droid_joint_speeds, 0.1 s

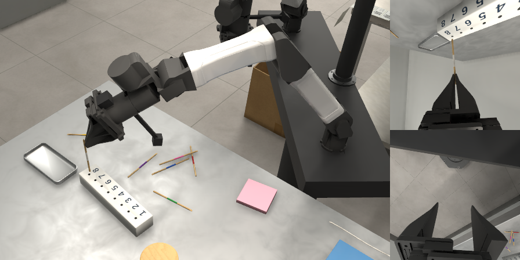R joints 53 32 68 79 92 50, 270 27 106, 4 0 -100, -5 100 0, 75. L joints -13 40 66 14 88 2, 679 432 141, 85 16 -50, -21 98 -5, 3. Camera 499 1192 885, -5 -73 -68, -100 4 4

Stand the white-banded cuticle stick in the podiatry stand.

[0.00, 0.00, 0.00, 0.00, 0.00, 0.00, 0.00, 0.00, 0.01, 0.04, -0.06, 0.00, 0.00, 1.00]
